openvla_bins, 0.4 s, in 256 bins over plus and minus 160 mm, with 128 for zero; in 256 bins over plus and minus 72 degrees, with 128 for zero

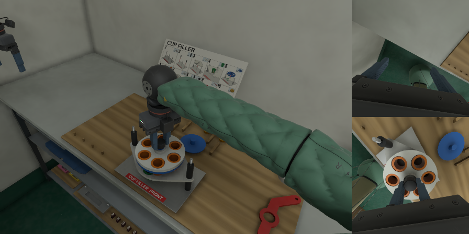R -47 79 682, -4 79 62, 83 -32 46, 31. L -640 -198 863, -4 78 62, 94 24 -24, 110. Base. Camera 647, 4 -78 -62

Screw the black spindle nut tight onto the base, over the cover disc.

128 128 128 125 196 181 48 128 128 128 128 128 128 255 128 128 128
